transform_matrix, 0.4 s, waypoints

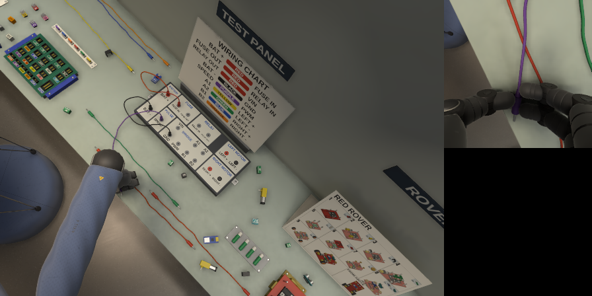R 570 -448 2, 0 0 -100, 98 -21 0, 5, tips 0 -15 158, 15 11 160, -15 12 160. Base. Camera 619 -747 1277, 28 17 -94, 83 -53 15
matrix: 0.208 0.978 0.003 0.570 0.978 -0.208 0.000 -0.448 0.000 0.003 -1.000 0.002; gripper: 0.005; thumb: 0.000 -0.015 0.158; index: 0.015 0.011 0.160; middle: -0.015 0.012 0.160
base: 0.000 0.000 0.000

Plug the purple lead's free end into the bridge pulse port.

matrix: 0.208 0.978 0.003 0.571 0.978 -0.208 0.000 -0.448 0.001 0.003 -1.000 0.010; gripper: 0.000; thumb: 0.000 -0.011 0.156; index: 0.015 0.007 0.158; middle: -0.015 0.008 0.159
